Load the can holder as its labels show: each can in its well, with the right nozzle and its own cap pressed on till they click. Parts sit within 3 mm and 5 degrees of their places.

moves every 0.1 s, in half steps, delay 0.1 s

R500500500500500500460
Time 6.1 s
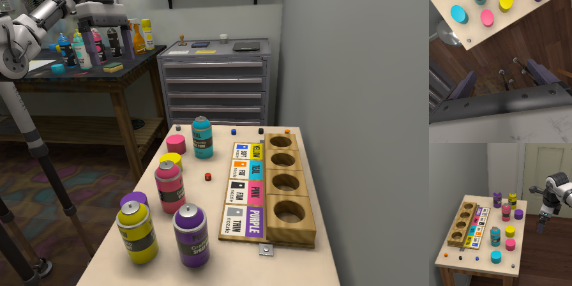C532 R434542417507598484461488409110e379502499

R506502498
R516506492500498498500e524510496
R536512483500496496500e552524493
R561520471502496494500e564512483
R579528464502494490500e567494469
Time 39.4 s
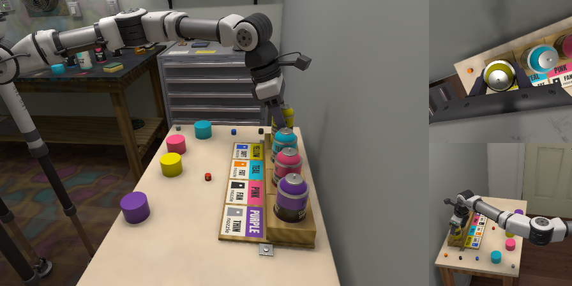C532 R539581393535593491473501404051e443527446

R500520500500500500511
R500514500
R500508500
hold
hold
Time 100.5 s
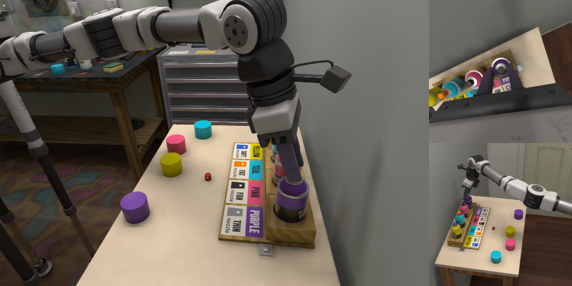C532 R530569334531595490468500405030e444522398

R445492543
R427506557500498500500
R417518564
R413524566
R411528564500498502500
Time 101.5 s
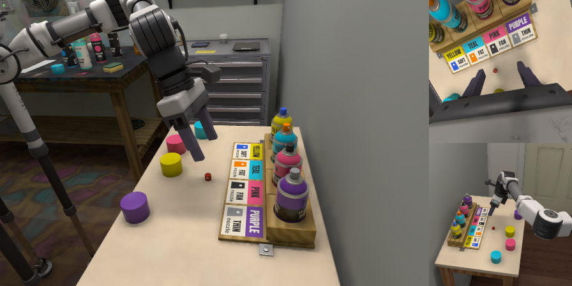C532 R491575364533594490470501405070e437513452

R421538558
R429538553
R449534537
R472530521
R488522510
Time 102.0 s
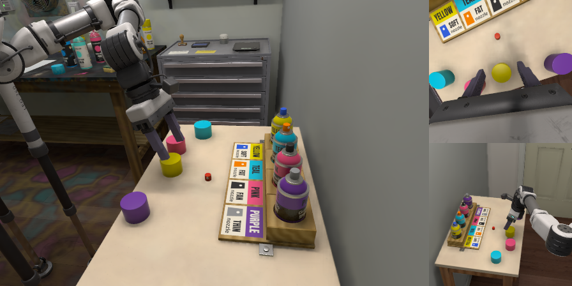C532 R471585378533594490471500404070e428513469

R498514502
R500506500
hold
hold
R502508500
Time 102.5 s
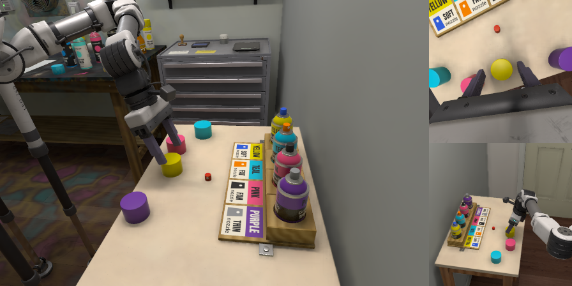C532 R470588379532594490471500404070e428515470

R502518498
R500532498
R500542500
R500536500
R500524500500498500474
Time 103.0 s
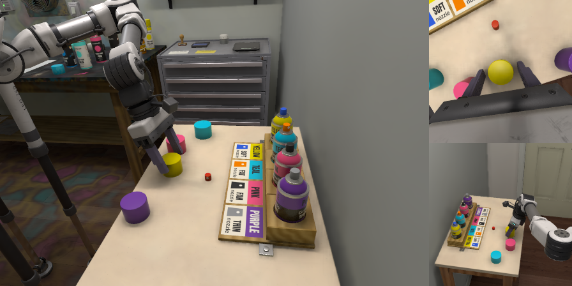C532 R470596379532594491471500404070e429518470

R500514500
R500510500
hold
hold
hold
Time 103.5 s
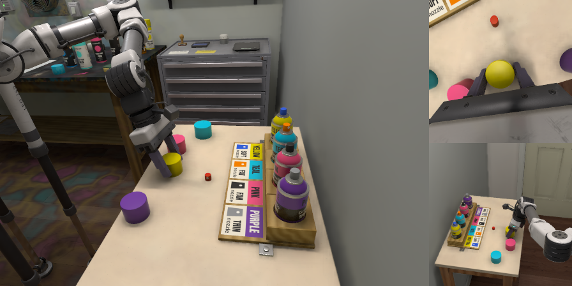C532 R470599379532594491471500404051e430520469

hold
hold
hold
R502488500
R508474502
R530460507
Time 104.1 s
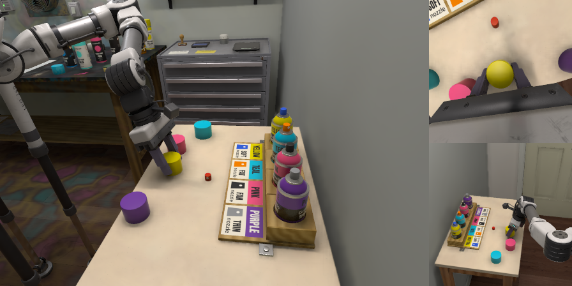C532 R470597379532594491471500404048e430520469

R556450511500498500500
R576444515
R588442518500496500500
R594442518
R596444518500496498500
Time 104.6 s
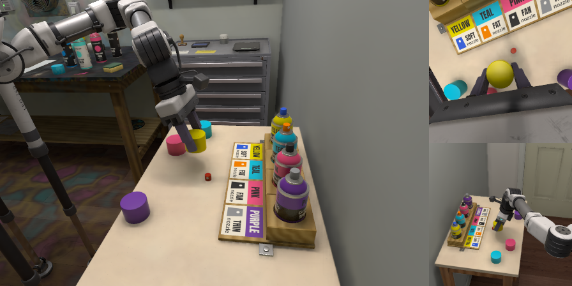C532 R488583383532594491474500404048e429515468

R596448520500494498500
R596448520500494498500
R596448520500496500500
R596450520500496500500
R598452520502494498500
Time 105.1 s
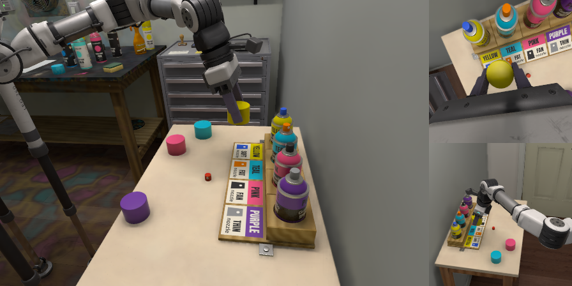C532 R515568389532594493478500403048e434514460

R598456518502494498500
R588468516500496498500
R574484515
R548504511
R522518504
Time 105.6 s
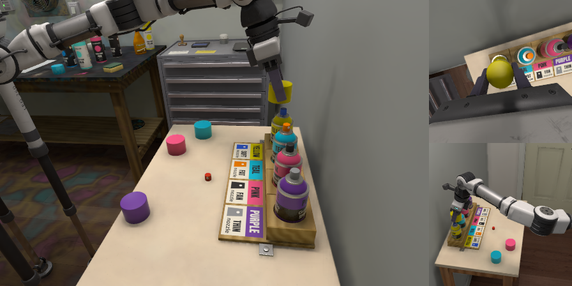C532 R537560393532594494481500402048e441515444

R508520500
R502514500
R500506500500498500500
hold
R500500500
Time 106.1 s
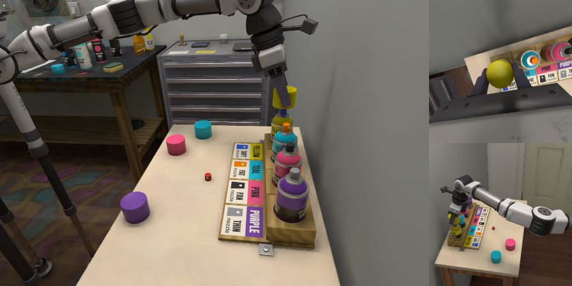C532 R539563393533594494482500402048e442517442

hold
R500502500
R500510500
R500522500
R500534500
R500538500
R500536500
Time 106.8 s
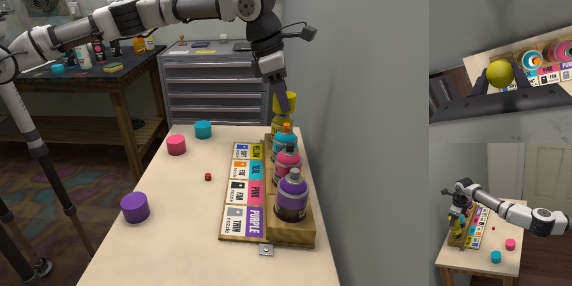C532 R539568393533594494482500402048e442519443

R500528500500500500513
R500518500
hold
R500504500
R500504500
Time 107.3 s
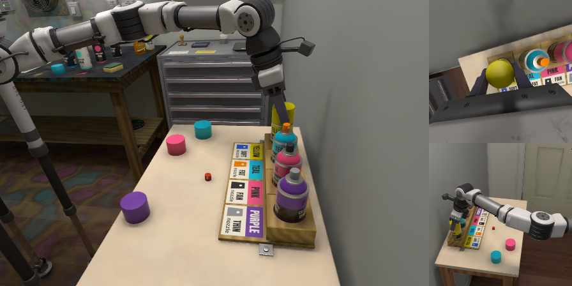C532 R539574393533594494482500402050e443522443

hold
hold
hold
hold
R500492500
R502482500
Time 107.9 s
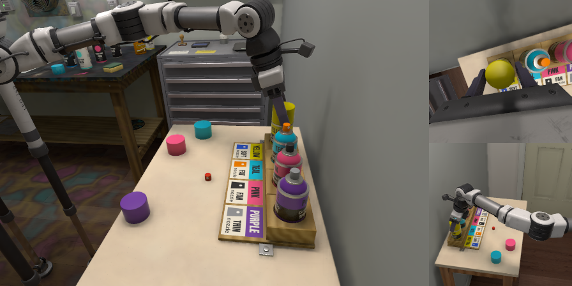C532 R539574393533594494482500402062e443522444

R504468498
R504462498
R502468500
R502478502
R502486500
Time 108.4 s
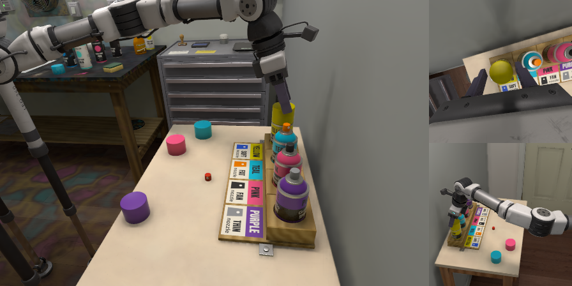C532 R540566393533594494482500402062e443519442

R502490498500500500460
hold
R500498500
hold
hold
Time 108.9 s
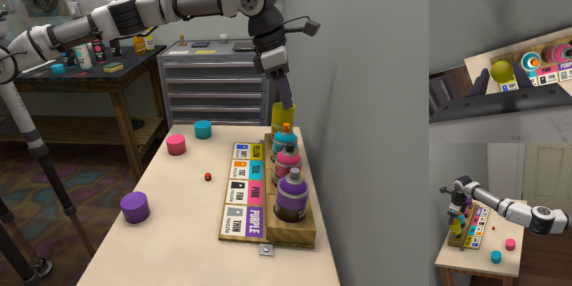C532 R540564393533594494482500402045e443518441

hold
hold
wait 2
R500504500
R500508500
R500512502
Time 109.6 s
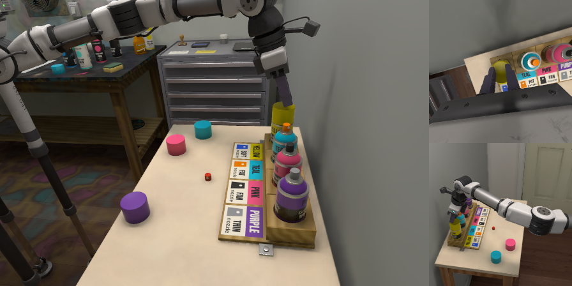C532 R540564393533594494482500402022e443518441

R500514502
R500518500
R500530500502502502500
R500544500502502506500
R500554502
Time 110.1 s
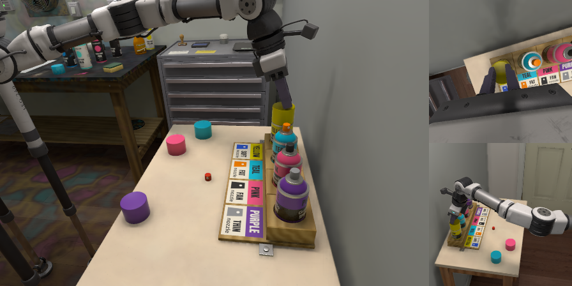C532 R540566393534594494481501402022e443519441

R500558502
R502554500
R502542500
R502526500502500504500
R502512500
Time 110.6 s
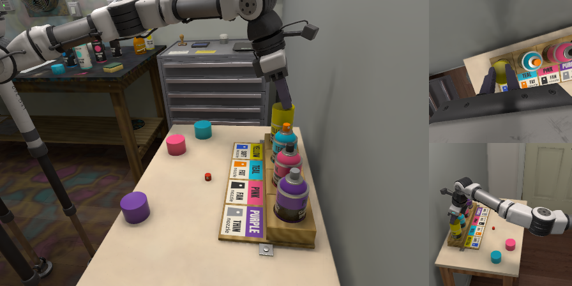C532 R540566393533594494481501402022e443519441

R502500500500500500540
R502494500
R500490500
hold
R500496500
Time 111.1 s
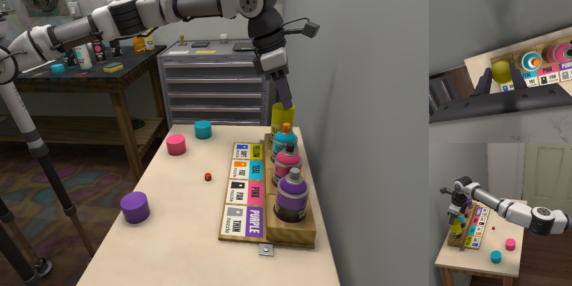C532 R540565393533594494481501402046e442518441

hold
hold
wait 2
R500510500
R498518500500498502500
R496530500
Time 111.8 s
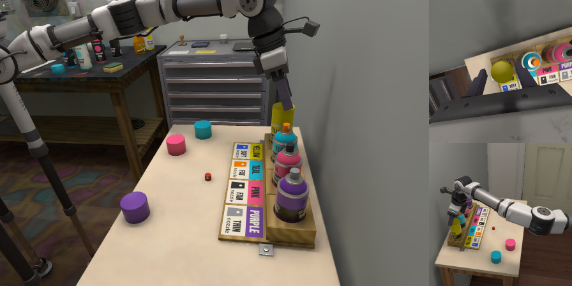C532 R540565393533594494481501402062e443518441

R496536500
R496532502
R498522502500500500482
R498514500
R500508500
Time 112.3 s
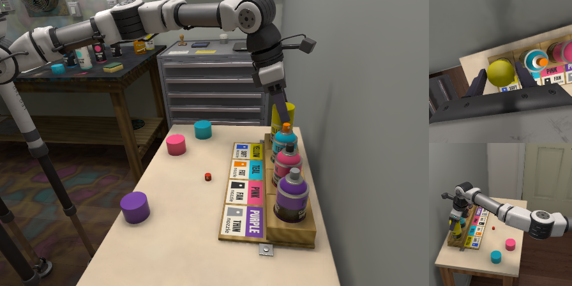C532 R539572393533594495482501402062e443521443

R500504500
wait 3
R500502500500500500504
hold
hold
R500498500
R500494500
R500488500
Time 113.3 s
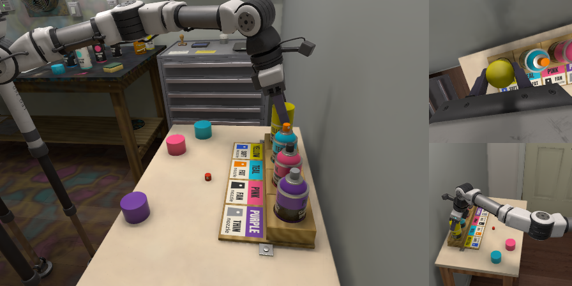C532 R539574393532594495482501402051e443522443

R500486498
R500490498
R500494500
hold
hold
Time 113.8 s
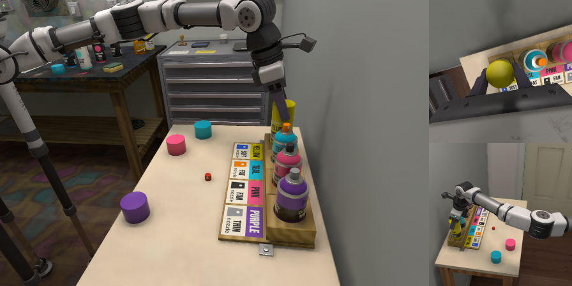C532 R539572393533594495482501402051e443521443

hold
R500506500
R500512500500500500511
R500512500
R500506500
hold
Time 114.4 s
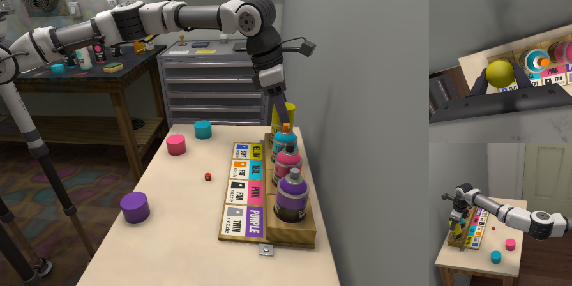C532 R539574393533594495482501402051e443522443

hold
hold
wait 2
R500490500
R498476500
R496458502
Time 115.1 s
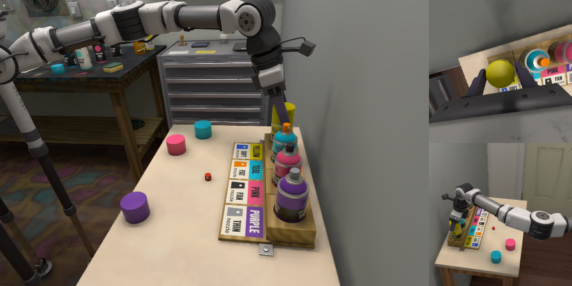C532 R539573393533594495482501402062e443521443

R488450508500500500508
R470460519500498500500
R447480531500496500500
R429500541500494500500
R419518546500494500500
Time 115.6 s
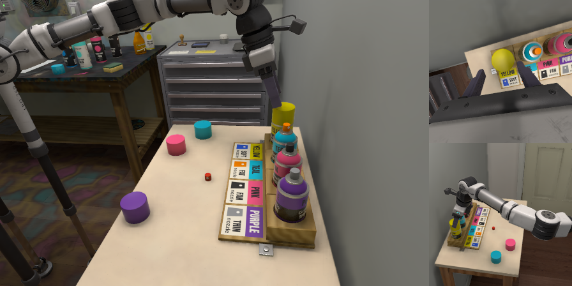C532 R532563397533594495483501401070e439515451

R415530548500494500500
R413538550500492500500
R415542548498492500500e444508579
R417546548498492500500
R417548548500492500500
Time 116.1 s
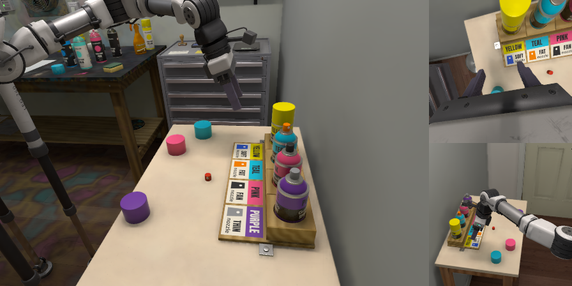C532 R510571410535594497490501401070e424513474

R419546546
R429546541500496502500
R439544535500496502500
R462536521
R480528512500498500500
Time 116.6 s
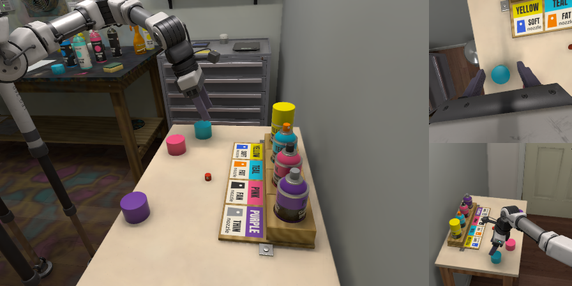C532 R491582421535594499495501400070e410515489

R492520504
R500512502
hold
R500502500
hold
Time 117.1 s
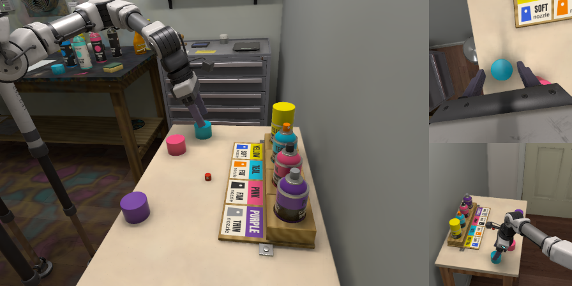C532 R487588423535594499496501400070e408517491

hold
R500508500
R502518500
R502532498
R500540500
R500536500
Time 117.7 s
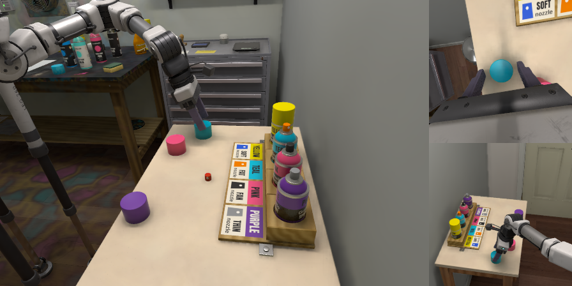C532 R487592423535594499496501400070e409519491

R500524500500500500474
R500516500
R500510500
hold
hold
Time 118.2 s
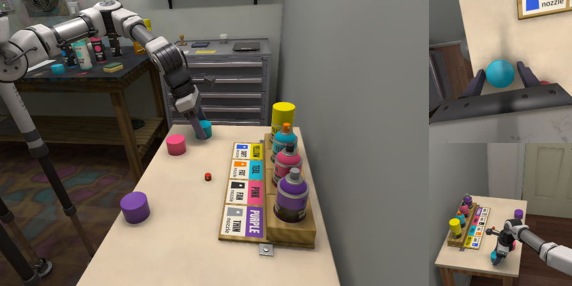C532 R487599423535594499496501400070e410523491

hold
hold
hold
hold
R500490500
R502476498
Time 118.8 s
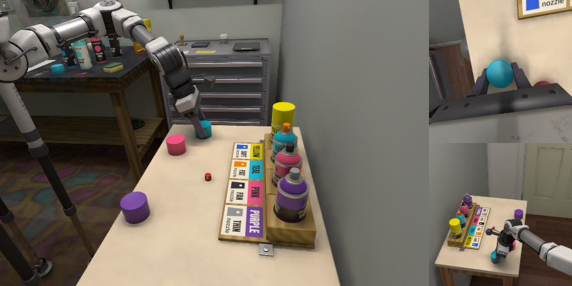C532 R487599423535594499496501400048e410523491

R506458492
R516444484500502500500
R535436467
R549436451500504500500
R559442441500504500500
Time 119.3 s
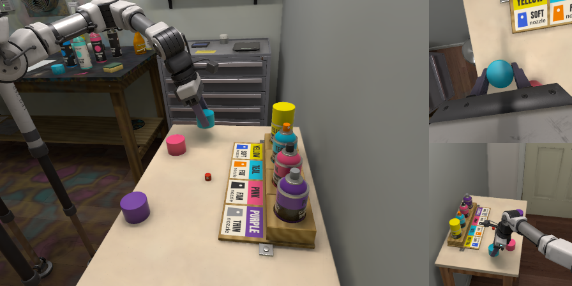C532 R491587419535594499495500400048e413517487

R563448437500506500500
R563452435500506500500
R565454433500506498500
R567456433500506498500
R567458433500506500500
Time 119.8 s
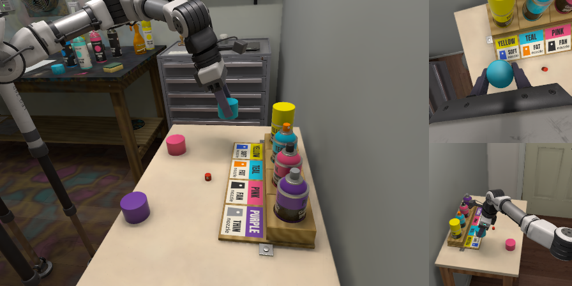C532 R508572402534594497490501401048e427513471

R567462433500506500500
R567464431500508498500
R567466431500506498500
R567472433500506498500
R557484443
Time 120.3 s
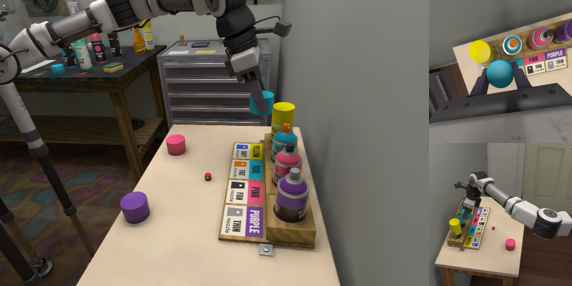C532 R526562384534594495484500401048e440513446

R545498457500502498500
R527510475500502498500
R512520490
R504520500
R500512502
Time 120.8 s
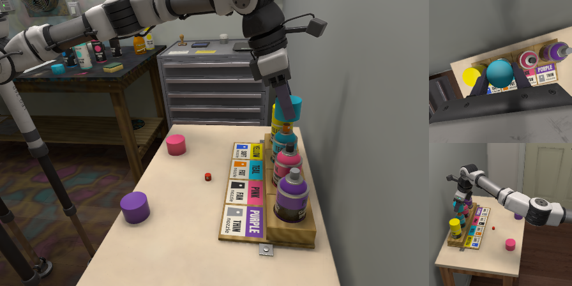C532 R536562373534594494481501402048e444516430

R500504500
R500502500
hold
hold
R500510500
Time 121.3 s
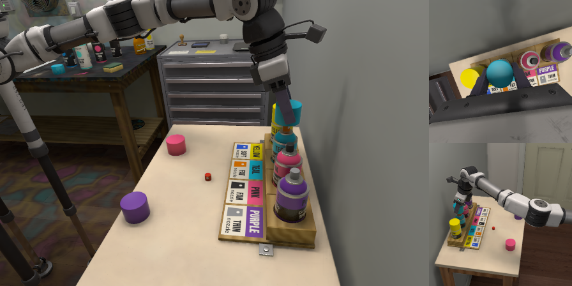C532 R537564373534594494481501402048e444517430

R500522500
R500532502
R500536502
R500534500
R500528498500500500513
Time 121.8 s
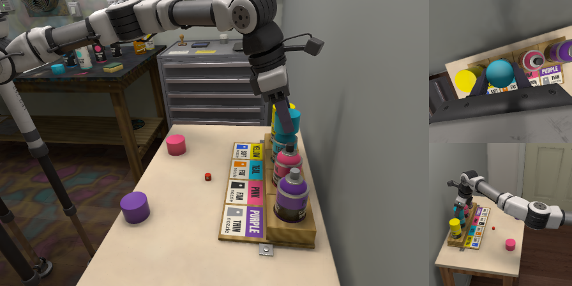C532 R537570374534594494481501402049e445520432

R500516498
R500508500
hold
hold
hold
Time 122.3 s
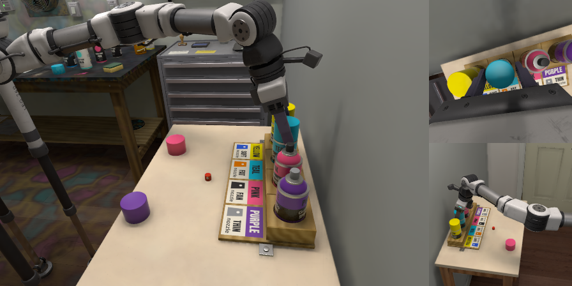C532 R537574374534594494481501402062e445522432

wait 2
R500492500
R502482498
R502470498
R504464498
R504466500
R502476500
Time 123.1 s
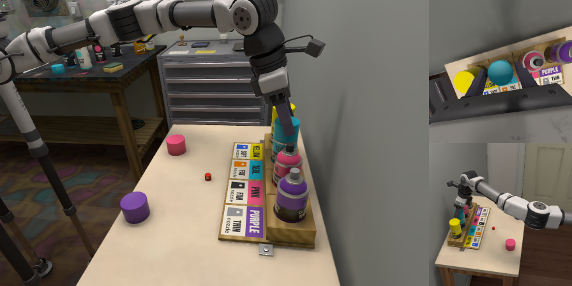C532 R537569373534594494481501402062e445520430

R502486500
R502492500
hold
hold
R500500500500500500460
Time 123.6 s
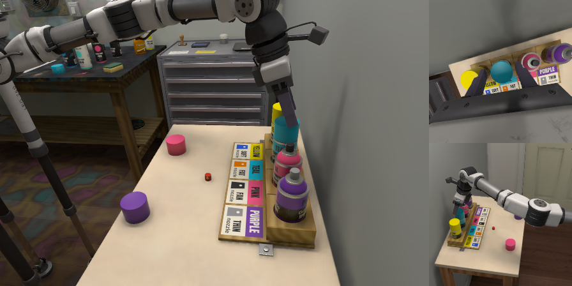C532 R538564373534594494481501402062e445518429

hold
R500498500
hold
hold
hold
hold
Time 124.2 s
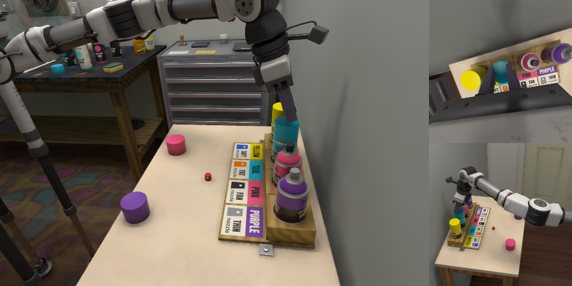C532 R538564373534594494481501402022e445518429

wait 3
R500506500
R500510500
R500514500
R500514500
R498520500
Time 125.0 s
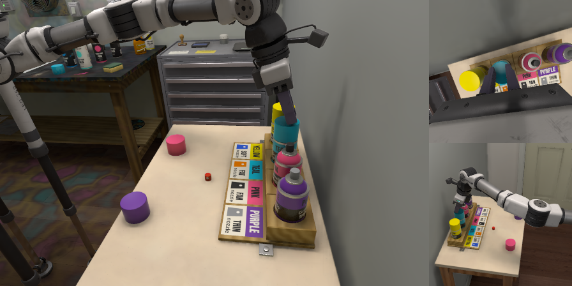C532 R538566373534594494481501402022e445518429

R498532500500500504500
R500544500502500506500
R500556500502500506500
R500558500
R498556500
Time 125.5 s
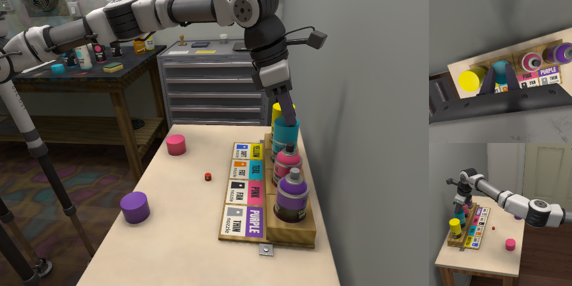C532 R537566373535594494481501402022e445519430

R500544500
R500528500502500506500
R500514500500500504500
R500500500500500502540
R500494498
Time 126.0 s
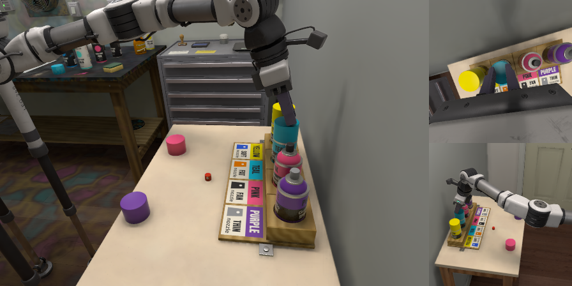C532 R537566373534594494481500402022e445519430

R500492498500500500500
hold
hold
hold
R500500500
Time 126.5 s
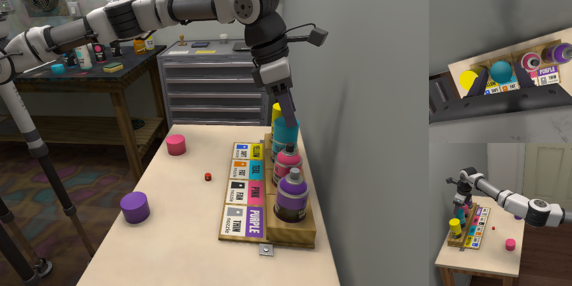C532 R537565373534594494481500402062e445518429

hold
hold
R500512502
R498526502
R496536502
R496536502500500500482
